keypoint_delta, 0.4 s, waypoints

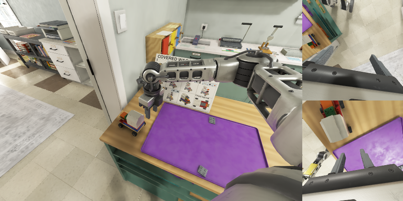R 2 410 371, -1 100 1, 61 0 79, 44. L -395 138 90, 0 100 0, -91 0 -41, 110. Base. Head -24 42. Camera 560, 0 67 74, 100 0 0

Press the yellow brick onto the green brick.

R635534438497500502508500493 L500500500500500500500500500 B500500500
